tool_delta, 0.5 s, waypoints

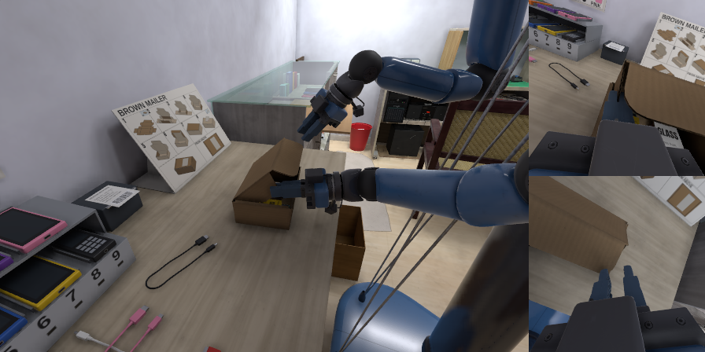R 110 261 681, -57 80 19, -29 -41 86, 22. L 17 337 502, -98 13 14, 13 -10 99, 2. Base. Camera 1266, -2 51 86, 100 3 0

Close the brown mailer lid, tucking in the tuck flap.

R535486496517489463500 L500500500500500500498 B500500500
